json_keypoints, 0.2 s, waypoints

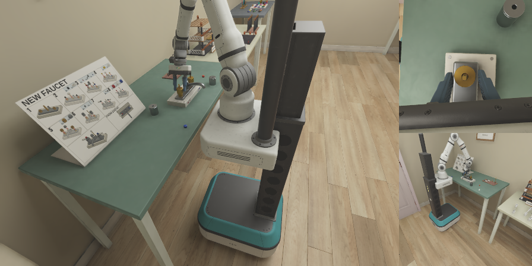R 396 -136 942, -3 39 -92, 100 8 1, 42. Base. Camera -87 745 1457, 31 -70 -64, -93 -35 -8
{"arm": {"points": [399.4, -183.4, 1052.6, 365.3, -138.8, 942.1, 427.2, -133.5, 942.6]}, "base": [0.0, 0.0, 0.000]}

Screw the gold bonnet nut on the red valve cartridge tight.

{"arm": {"points": [396.3, -146.7, 1060.4, 364.9, -135.6, 941.0, 426.8, -130.3, 941.4]}, "base": [0.4, 0.0, 0.000]}
